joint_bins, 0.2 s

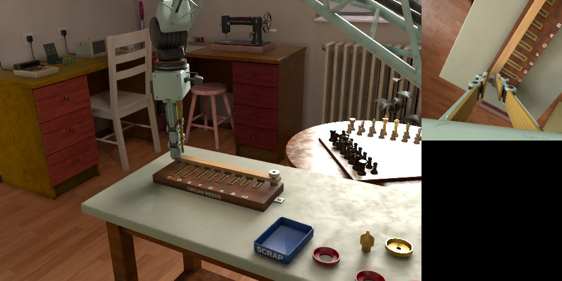R joints 33 64 63 0 53 123, 874 -552 834, 0 0 -100, -40 92 0, 25. Torso joints 150. Base. Camera 147 381 1326, 51 -78 -37, -85 -53 -4

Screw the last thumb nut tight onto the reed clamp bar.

128 128 128 128 128 189 24 128 128 128 128
